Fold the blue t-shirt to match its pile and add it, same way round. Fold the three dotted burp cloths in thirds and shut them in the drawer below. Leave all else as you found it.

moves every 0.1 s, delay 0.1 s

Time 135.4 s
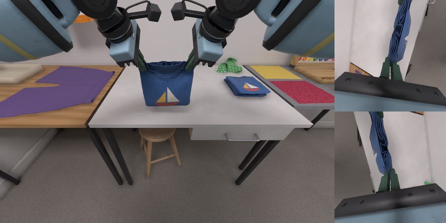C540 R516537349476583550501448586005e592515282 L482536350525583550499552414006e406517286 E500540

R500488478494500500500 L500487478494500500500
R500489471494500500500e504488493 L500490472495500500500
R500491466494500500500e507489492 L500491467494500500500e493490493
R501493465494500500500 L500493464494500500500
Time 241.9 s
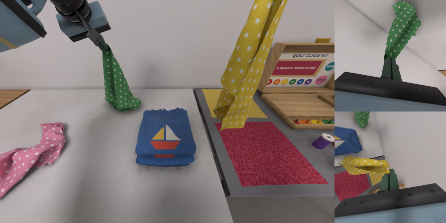C540 R549479326484566573501426567002e607498263 L445530372499574567408526470002e397522283 E500540

L505525485495497497500e492506497
L505525485495497497500
L505525484495497498500
L505524485495497498500
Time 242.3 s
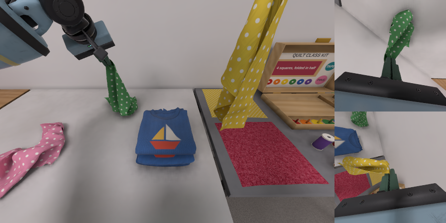C540 R549479326484566573501426567002e607498263 L448542364499579561411528464002e393526282 E500540

L505520488496498498500
L504516490497498498500
L502511493
L501506496498499499500
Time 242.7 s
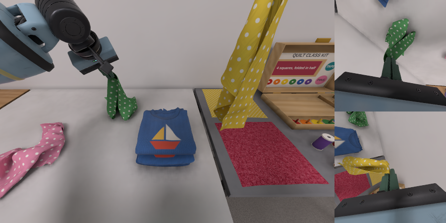C540 R549479326484566573501426567002e607498263 L449551359500582557413528459002e391530282 E500540

hold
L501501499
hold
hold
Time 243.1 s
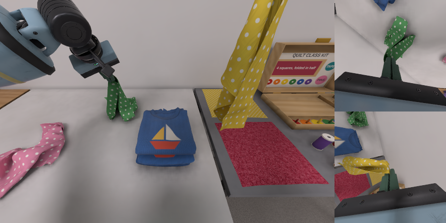C540 R549479326484566573501426567002e607498263 L450552358500583556413528458002e392530282 E500540

hold
hold
hold
hold
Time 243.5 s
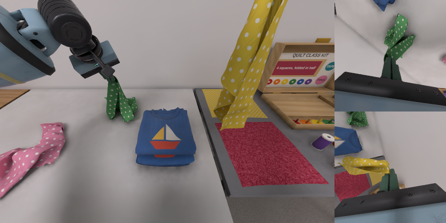C540 R549479326484566573501426567002e607498263 L450552358500583556413528458002e391530282 E500540

hold
hold
hold
B497501500
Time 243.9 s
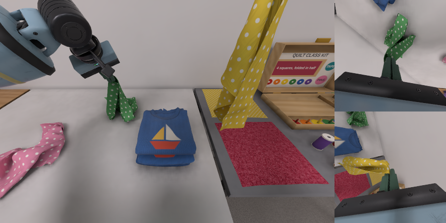C540 R549479326484566573501426567002e607498263 L450552358500583556413528458002e391530282 E500540

B490502500
B481505500
B471508501
L499498498 B462510501
